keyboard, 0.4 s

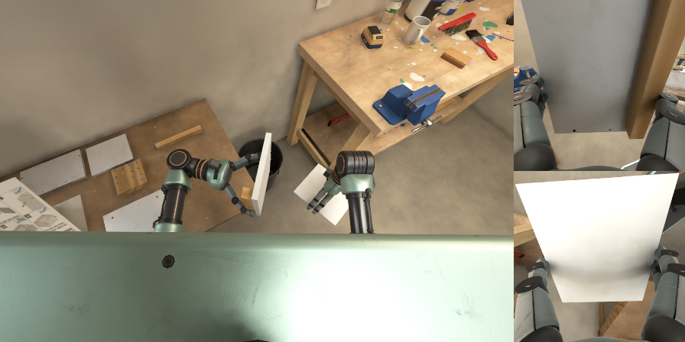R 244 712 250, 0 100 3, -68 2 -74, 126, tips 0 -81 142, 12 81 142, -12 81 143. L 7 543 216, 96 -5 -28, -27 11 -96, 126, tips 0 82 140, 12 -81 142, -12 -81 142. Base. Camera 830, 0 91 42, 100 0 0

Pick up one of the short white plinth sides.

B 0 0 -0.5
